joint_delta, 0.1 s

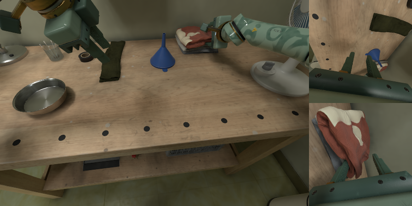R joints 108 31 -105 60 -137 31 -43, 841 -251 962, 89 9 -44, 44 6 90, 66. L joints 111 42 -65 116 127 -114 25, 512 124 1065, 38 -26 -89, 92 10 37, 34. Torso joints 209. Base. Head 0 50. Camera 202 0 1237, 64 0 -77, 0 -100 0

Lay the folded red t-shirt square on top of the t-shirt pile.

R496473498444553479457500 B500500500
